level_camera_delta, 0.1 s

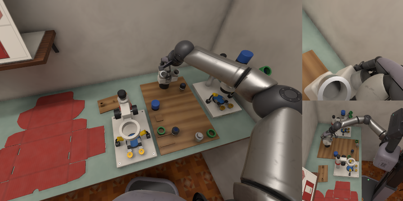R 70 433 487, 0 100 0, -35 0 94, 66, tips 13 1 105, 18 82 106, 4 77 106, -11 76 103. Base. Camera 588, 0 81 59, 100 0 0

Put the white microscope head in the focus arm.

R495449446500499500485t500528498i500487502m500488499r500496500 B500500500
